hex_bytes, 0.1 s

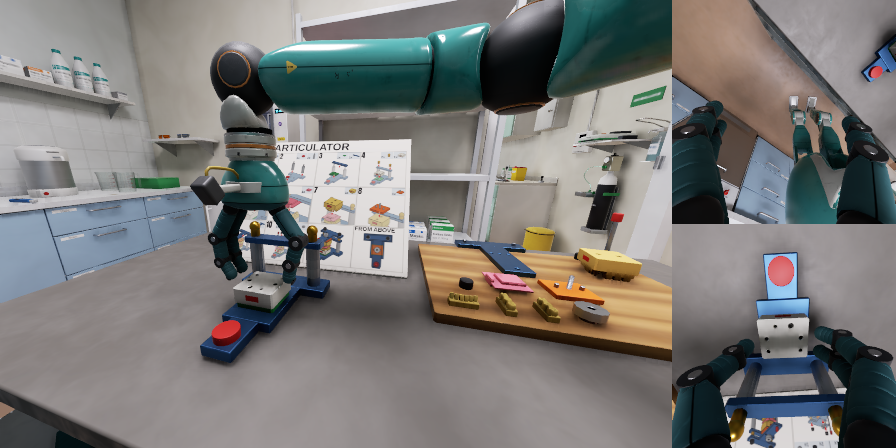R -105 138 289, 0 100 -1, -96 0 26, 66, tips 0 -42 145, 12 41 147, -12 41 147. L -326 -25 79, 0 100 0, 91 0 41, 126, tips 0 75 145, 12 -74 147, -12 -74 147. Base. Head -24 14. Camera 206, 0 25 97, 100 0 0

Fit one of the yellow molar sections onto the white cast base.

7FF7FD7EA80080080084380083B8008007C88008007C8800800800800800800800000800800800800800800800800800800800800800800
